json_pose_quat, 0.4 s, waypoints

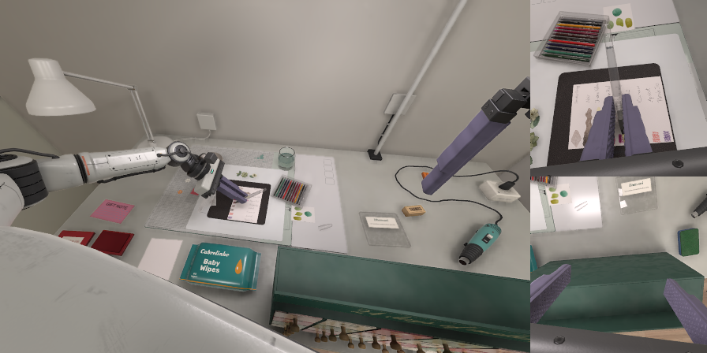R 390 -201 399, 0 0 -100, 0 -100 0, 128. L 483 242 50, 18 -64 -74, -96 -27 -1, 11. Base. Head 21 49. Camera 143 28 613, 62 24 -75, 36 -93 0
{"right": {"position": [0.390, -0.201, 0.399], "rotation": [0.000, 1.000, -0.001, -0.001], "gripper": 0.128}, "left": {"position": [0.483, 0.242, 0.050], "rotation": [0.214, 0.743, -0.566, 0.286], "gripper": 0.011}, "base": [0.000, 0.000, 0.000], "head": [0.365, 0.850]}

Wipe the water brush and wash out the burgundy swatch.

{"right": {"position": [0.390, -0.200, 0.400], "rotation": [-0.002, 1.000, -0.001, -0.002]}, "left": {"position": [0.485, 0.235, 0.054], "rotation": [0.216, 0.746, -0.561, 0.285], "gripper": 0.009}, "head": [0.364, 0.850]}
